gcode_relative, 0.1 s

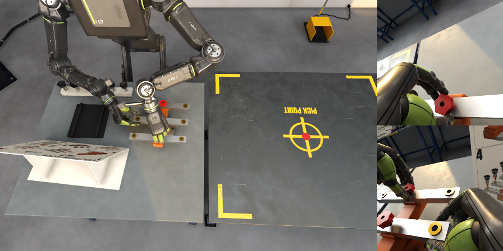R 430 106 81, 2 84 -54, 100 -3 -1, 14, tips 17 26 124, 17 64 125, 6 45 63, -10 43 56, -22 42 51. L 516 211 107, 1 0 -100, -91 -41 -1, 29, tips 15 -24 125, 24 -68 126, 6 -68 126, -10 -40 67, -22 -39 60. Base. Camera 897 385 965, -45 -4 -89, -5 100 -3

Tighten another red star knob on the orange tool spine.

T1 G91 G1 X0.0 Y0.0 Z0.0 A0.0 B0.0 C0.0 S0.3
T2 G91 G1 X0.6 Y-0.5 Z0.2 A0.2 B0.2 C-9.8 S12.7
T2 M100 (thumb) 0.0 3.3 -0.9
T2 M100 (middle) 0.0 1.5 0.0
